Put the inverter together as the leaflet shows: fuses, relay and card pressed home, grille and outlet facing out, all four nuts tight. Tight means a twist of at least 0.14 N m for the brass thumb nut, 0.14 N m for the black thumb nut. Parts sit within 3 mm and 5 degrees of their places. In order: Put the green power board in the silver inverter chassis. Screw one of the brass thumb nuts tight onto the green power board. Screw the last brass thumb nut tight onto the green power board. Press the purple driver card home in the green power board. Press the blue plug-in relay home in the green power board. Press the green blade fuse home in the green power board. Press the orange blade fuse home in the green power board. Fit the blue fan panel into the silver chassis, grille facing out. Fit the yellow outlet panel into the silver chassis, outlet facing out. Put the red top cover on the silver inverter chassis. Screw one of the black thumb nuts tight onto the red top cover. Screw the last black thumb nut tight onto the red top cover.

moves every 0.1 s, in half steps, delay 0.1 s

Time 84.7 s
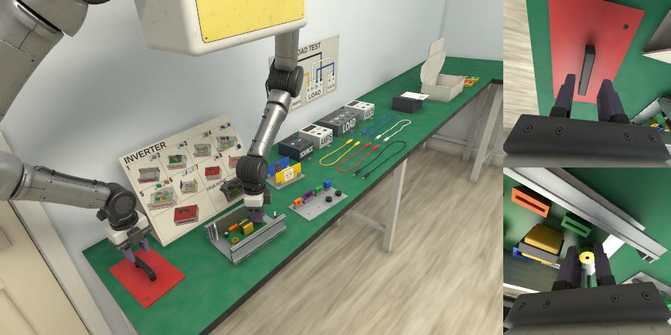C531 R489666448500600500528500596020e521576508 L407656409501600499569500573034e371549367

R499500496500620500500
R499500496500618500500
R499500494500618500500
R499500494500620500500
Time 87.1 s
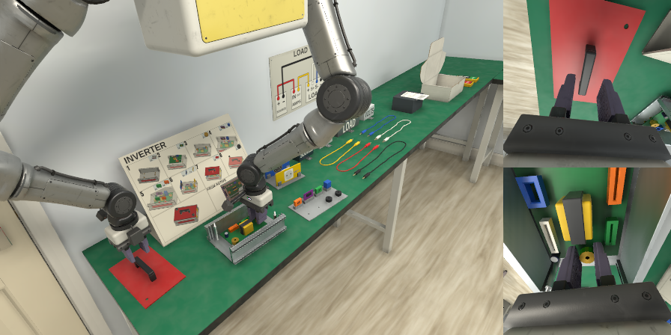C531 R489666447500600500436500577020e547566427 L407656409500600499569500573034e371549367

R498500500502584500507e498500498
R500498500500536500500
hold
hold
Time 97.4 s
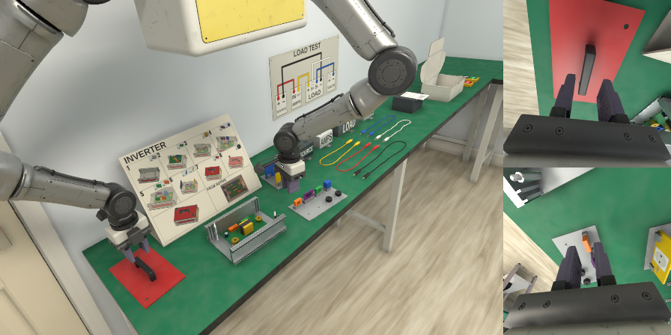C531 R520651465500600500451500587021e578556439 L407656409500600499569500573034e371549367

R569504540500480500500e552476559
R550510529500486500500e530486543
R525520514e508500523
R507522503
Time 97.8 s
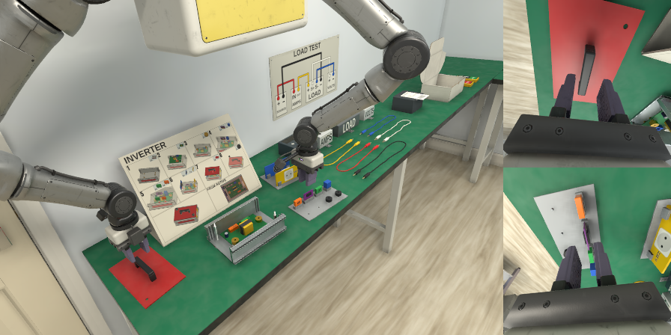C531 R533653473500600500440500580021e589551452 L407656409500600499569500573034e371549367

R498514498
hold
hold
hold
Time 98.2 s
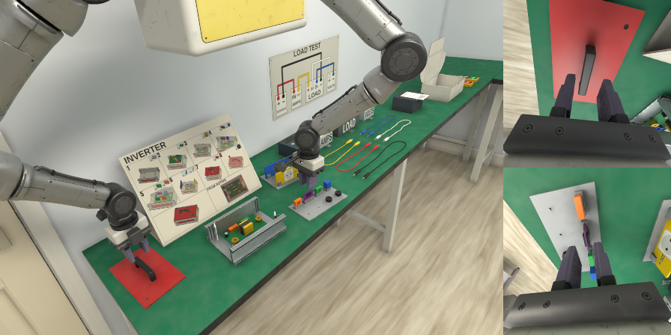C531 R533655473500600500440500580021e588552453 L407656409500600499569500573034e371549367

R500524500
R500548498
R498554498
R500546498500500498478
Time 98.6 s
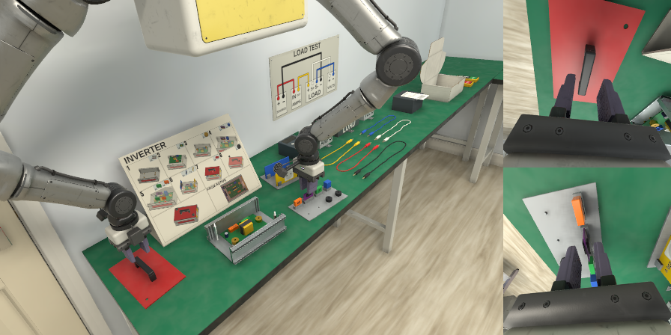C531 R533662473500600500440500580021e586555453 L407656409500600499569500573034e371549367

R502528500
R500510500
hold
R500500500
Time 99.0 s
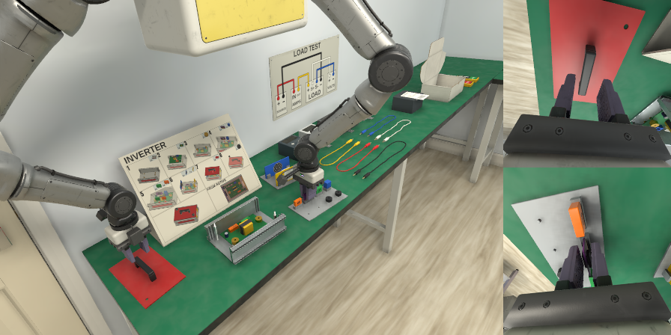C531 R533667473501600500440501580011e582558453 L407656409500600499569500573034e371549367

hold
hold
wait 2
R500476500e516486501
R497450496e528474495
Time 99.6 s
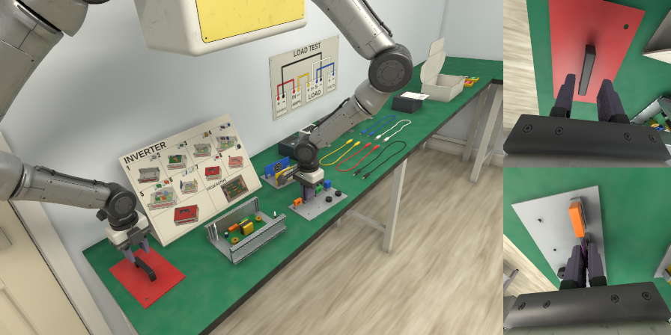C531 R533667473501600500440501580007e582558453 L407656409500600499569500573034e371549367

R483436483e523472479
R461436467e508480464
R442446450502498500500e489492451
R429462438502496500500
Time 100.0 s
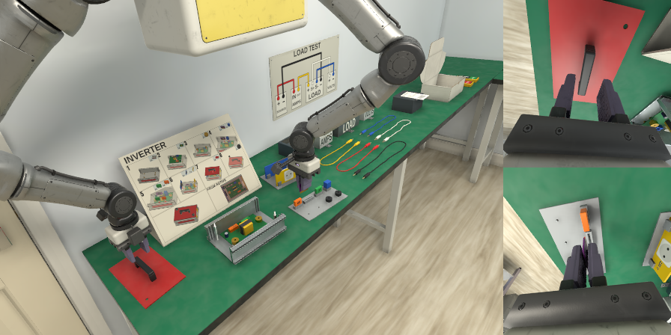C531 R528653468501600500440500580007e586553449 L407656409500600499569500573034e371549367

R424474433
R422480431500498500500e451512446
R422484431498496500500
R422488433
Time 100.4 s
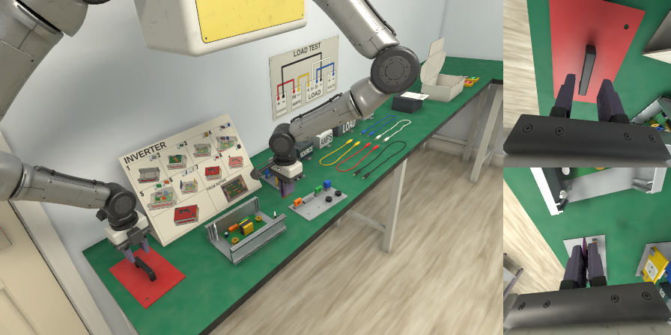C531 R512648453501600500438500579007e578555437 L407656409500600499569500573034e371549367

R422492431500498502500
R424496433500498502500e441510456
R434502443500498500500e448512471
R450510459500498500500
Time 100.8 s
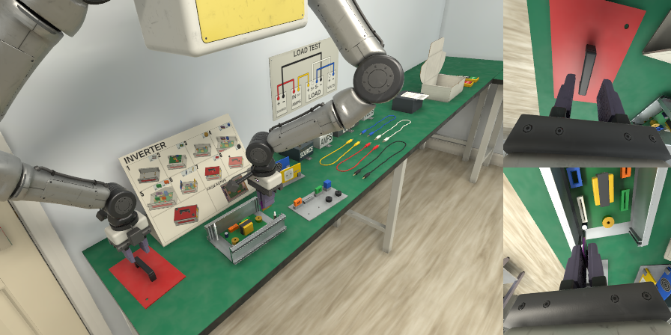C531 R495646439500600500437500577007e565557426 L407656408500600499569500573034e371549367

R473518477
R493522493
R502516502
hold
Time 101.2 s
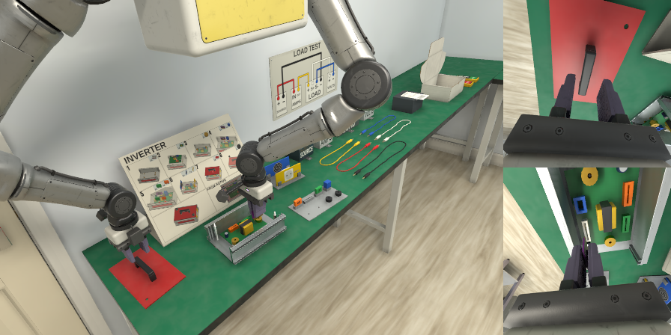C531 R490650435500600500436500577007e558559424 L407656409500600499569500573034e371549367

hold
hold
R500520500
R502540498
R500546500
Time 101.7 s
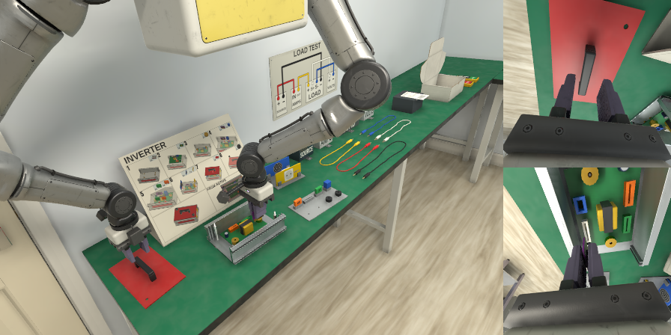C531 R491652435500600500436500577007e558560424 L407656409500600499569500573034e371549367

R500542500
R500532500
R500522500e492512514
R500518500
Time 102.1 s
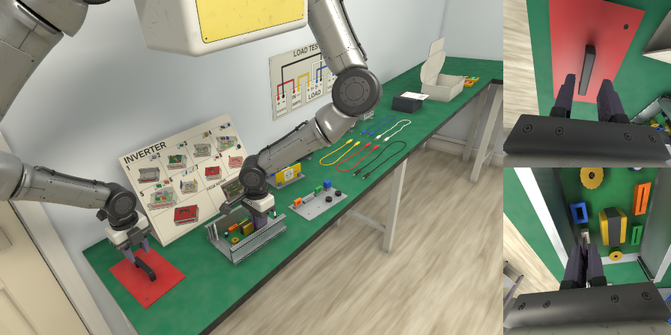C531 R491661435500600500436500577007e554563427 L407656409500600499569500573034e371549367

R500516502
R500516500
hold
R500516500502500498500
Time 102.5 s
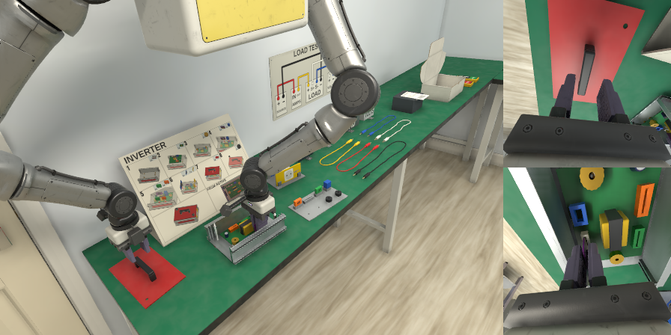C531 R491662435499600499436500577007e554564428 L407656409501600499569500573034e371549367

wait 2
R500522500
R500530500
R500536500
R500540498
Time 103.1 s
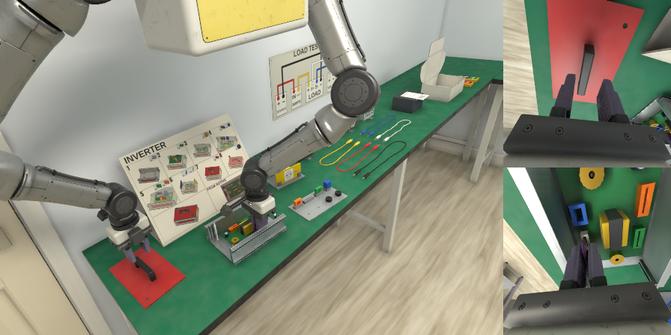C531 R491663435499600499436500577008e553564428 L407656409501600499569500573034e371549367

R497538496
R495532495
R493500495500500500500
hold
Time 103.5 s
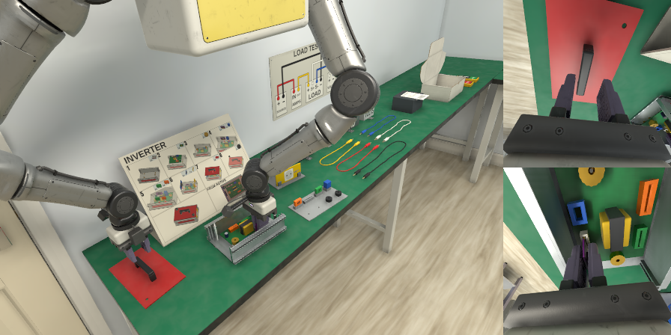C531 R491664435499600499436500577007e553564429 L407656409501600500569500573034e371549367

L498498498
hold
hold
hold
R500502500502500500500
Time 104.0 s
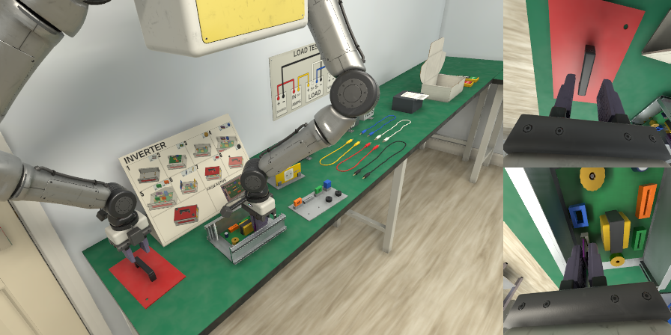C531 R491663435499600499436500577007e553564428 L407656409500600499569500573034e371549367

R500500500502500498500
R500500500502500498500
R500500500502500498500
R500500500502500498500
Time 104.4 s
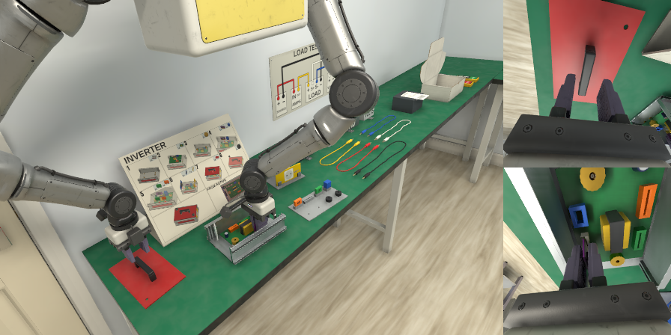C531 R491663434500600500436500577007e553564428 L406656409500600499569500573034e371549367

R500500500502500498500
R500498500502500498500
R500498500504500497500
hold
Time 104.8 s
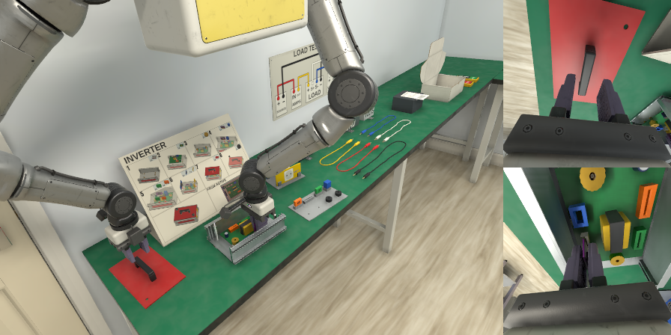C531 R491663434502600501436500577007e552564427 L407656409500600499569500573034e371549367

R500500500502500498500
R500500502502500498500
R500500500502500498500
R500500500502500498500
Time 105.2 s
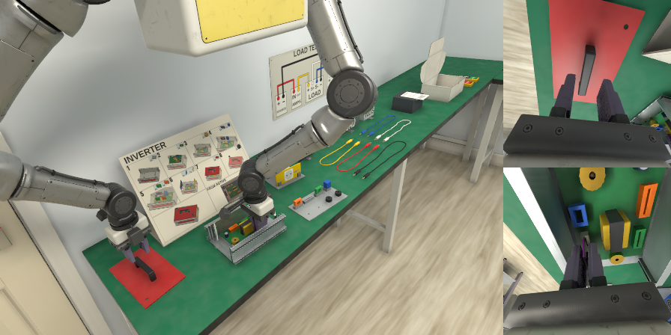C531 R491663435504600503436500577007e551564426 L407656409500600499569500573034e371549367

R500498500502500498500
R500498500502500498500
R500500500502500498500
R500500500502500498500
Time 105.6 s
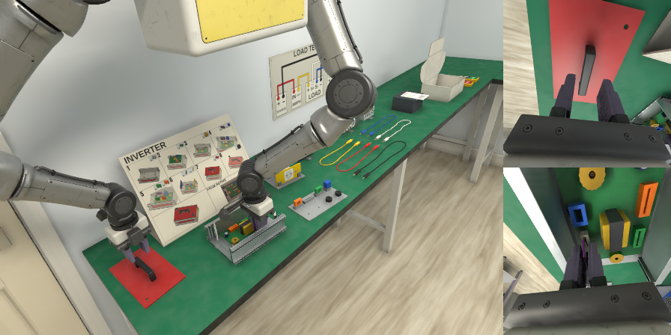C531 R491662435505600504436500577007e551564426 L407656409500600499569500573034e371549367

R500500500502500498500
R500500500502500498500
R500500500502500498500
R500500500502500498500
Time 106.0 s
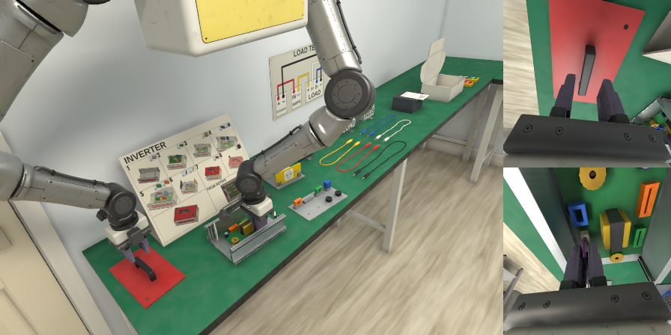C531 R491662435507600506436500577007e550564425 L407656409500600499569500573034e371549367

R500500500504500497500
hold
R500498500502500498500
hold
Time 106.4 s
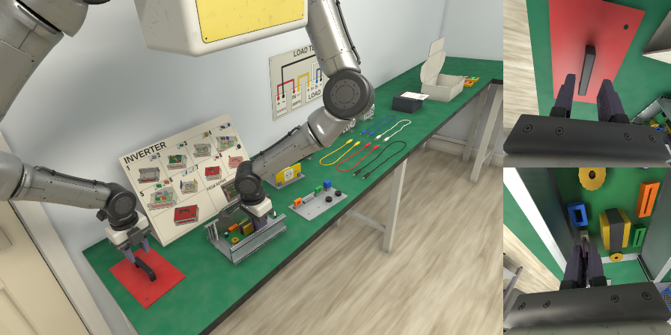C531 R491662435509599507436500577007e549564425 L407656409500600499569500573034e371549367

R500500500502500498500
R500500500
R500500500502500498500
R500500500502502498500
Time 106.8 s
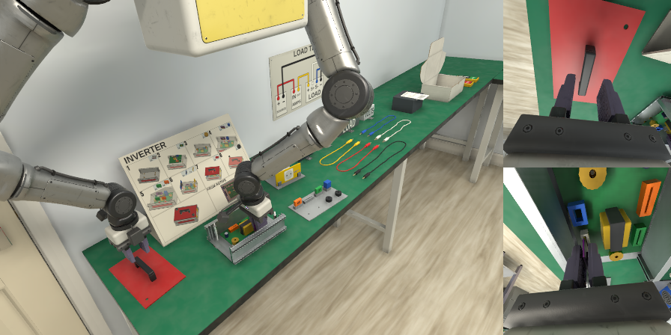C531 R491662435510599508436500577007e548564424 L407656409500600499569500573034e371549367

R500500500504502497500
hold
R500500500502498498500e504506511
R502500502e505508517
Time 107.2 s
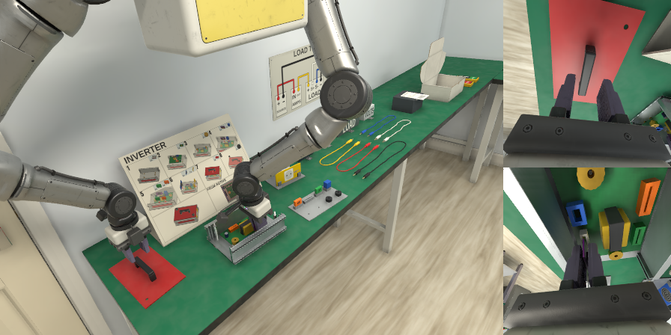C531 R491662435512599510437500578007e547563423 L406656409500600499569500573034e371549367

R502500502502500498500e502504510
hold
hold
R500500502
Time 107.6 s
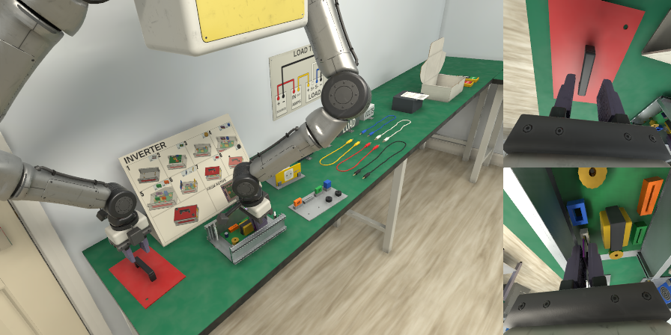C531 R491662435513598511436500577007e548564426 L407656409500600499569500573034e371549367

hold
hold
R500504500502500498500
R500510500
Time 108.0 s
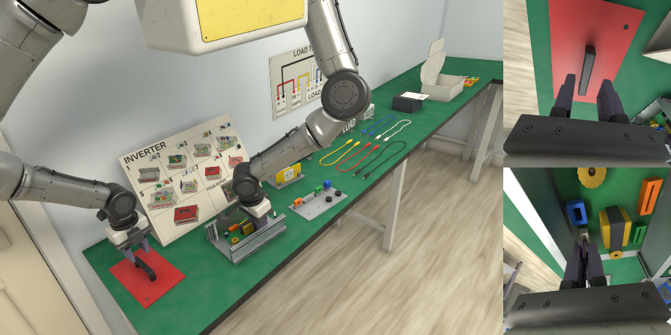C531 R491662435513598511436500577007e548564426 L407656409500600499569500573034e371549367

R498512500
R500512500
R500510500
hold
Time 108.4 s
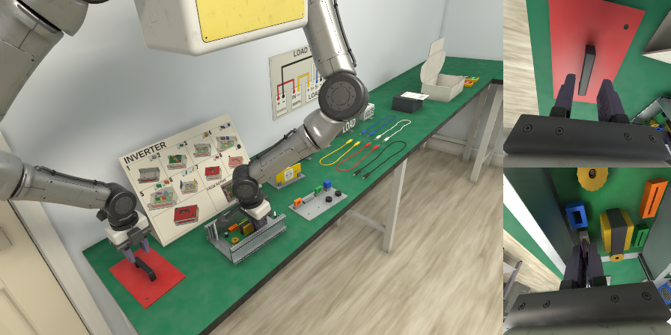C531 R491664435514598512436500577007e546565426 L407656409500600499569500573034e371549367

hold
hold
R500512500
R500520502
R500522502
